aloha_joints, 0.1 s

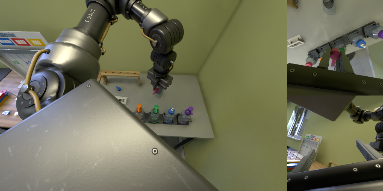R joints -20 3 -49 112 -37 18 -41, 154 173 263, 14 85 50, 78 -41 47, 110. L joints 109 34 -113 133 -71 3 6, 403 229 244, 0 0 -100, 1 -100 0, 25. Torso joints 805. Base. Head 43 56. Camera 102 50 708, 41 38 -83, 68 -73 0
[1.902, 0.596, -1.978, 2.314, -1.233, 0.060, 0.113, 0.22, -0.351, 0.045, -0.856, 1.946, -0.643, 0.307, -0.717, 1.00, 0.805, 0.000, 0.000, 0.000, 0.749, 0.984]

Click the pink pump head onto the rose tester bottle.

[1.903, 0.597, -1.978, 2.318, -1.233, 0.059, 0.115, 0.13, -0.353, 0.046, -0.858, 1.946, -0.643, 0.307, -0.721, 1.00, 0.805, -0.025, -0.001, 0.109, 0.748, 0.984]
